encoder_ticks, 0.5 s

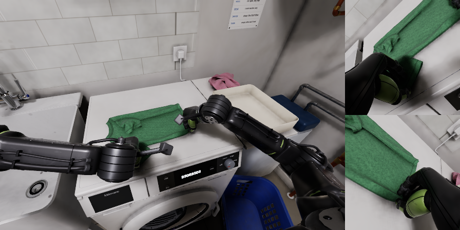R joints 38 47 -35 123 37 -89 45, 478 -221 864, 5 1 -100, 100 4 5, 7, tips 16 38 122, 21 59 124, 4 61 124, -12 58 121, -27 60 110. L joints 95 19 -104 126 47 -89 109, 397 4 867, 6 -1 -100, -100 5 -6, 21, tips 15 -29 124, 21 -64 125, 4 -65 125, -12 -65 121, -27 -67 109. Torso joints 342. Base. Head -18 42. Camera 101 -27 1317, 71 -23 -67, -31 -95 0
2482,2585,1648,3446,2465,1040,2561,7,16,38,122,21,59,124,4,61,124,-12,58,121,-27,60,110,3130,2268,865,3485,2588,1039,3289,21,15,-29,124,21,-64,125,4,-65,125,-12,-65,121,-27,-67,109,342,0,0,2048,1843,2525

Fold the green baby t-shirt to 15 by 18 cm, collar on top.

2478,2586,1648,3444,2463,1046,2560,13,15,33,124,21,61,125,4,62,125,-12,56,121,-28,59,110,3127,2267,860,3485,2583,1039,3290,20,15,-30,124,21,-64,126,4,-66,125,-12,-59,121,-27,-61,109,342,0,0,2048,1842,2525
